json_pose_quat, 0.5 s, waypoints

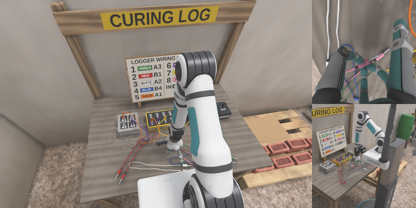R 390 -3 55, 0 0 -100, 62 -78 0, 11, tips 0 -14 132, 100 -33 140, 8 11 132, -7 11 132, -96 -31 142. Base. Camera 19 173 976, 63 -12 -76, -18 -98 0
{"arm": {"position": [0.390, -0.003, 0.055], "rotation": [0.001, 0.944, 0.330, 0.001], "gripper": 0.011, "thumb": [0.000, -0.014, 0.132], "index": [0.100, -0.033, 0.140], "middle": [0.008, 0.011, 0.132], "ring": [-0.007, 0.011, 0.132], "little": [-0.096, -0.031, 0.142]}, "base": [0.000, 0.000, 0.000]}

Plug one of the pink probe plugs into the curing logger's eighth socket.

{"arm": {"position": [0.421, -0.091, 0.123], "rotation": [0.017, 0.895, 0.446, -0.010], "gripper": 0.000, "thumb": [0.000, -0.009, 0.128], "index": [0.100, -0.032, 0.140], "middle": [0.005, 0.006, 0.128], "ring": [-0.004, 0.007, 0.129], "little": [-0.094, -0.030, 0.144]}}
